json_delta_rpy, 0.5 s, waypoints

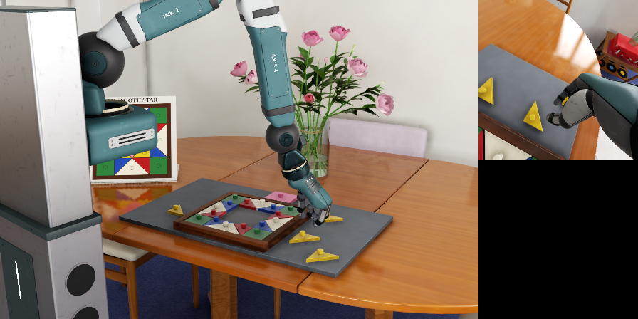R 459 -257 791, 26 41 -88, 15 -91 -38, 11, tips 15 28 124, 15 65 126, 7 44 74. Base. Camera -628 -1034 1338, 70 65 -29, 68 -73 -1

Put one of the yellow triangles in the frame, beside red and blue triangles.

{"arm": {"position": {"x": -29.8, "y": -53.6, "z": -28.2}, "rotation": {"roll": -21.8, "pitch": 0.4, "yaw": 18.6}, "grip": 0.12, "thumb": {"thumb_x": 0.2, "thumb_y": 0.1, "thumb_z": 0.1}, "index": {"index_x": -0.1, "index_y": 0.3, "index_z": 0.1}, "middle": {"middle_x": 0.0, "middle_y": 0.0, "middle_z": 0.1}}, "base": {"forward": 0.3, "left": 0.0, "turn_left": 0.0}}
